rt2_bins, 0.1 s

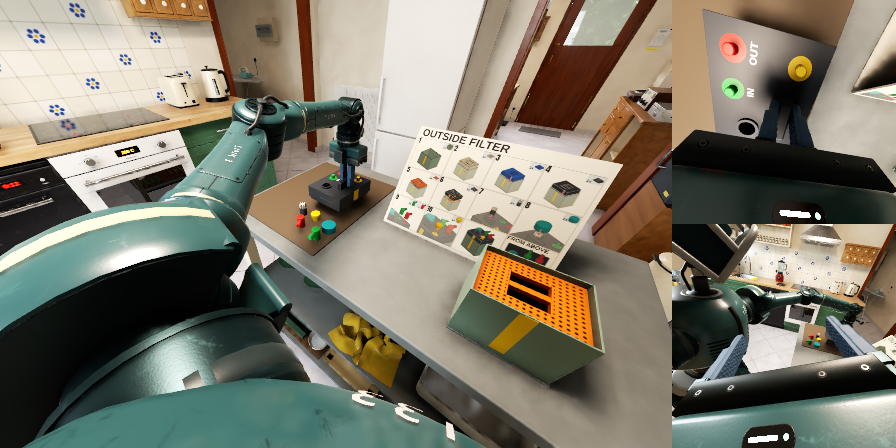R 333 -125 423, -36 93 -7, 86 36 36, 110. L 551 524 105, 0 0 -100, 12 -99 0, 16. Base. Head 48 39. Camera 88 64 455, 52 58 -63, 74 -67 0

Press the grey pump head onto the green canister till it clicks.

0 128 128 128 128 128 128 0 123 121 144 128 129 121 255 128 128 128 128 128
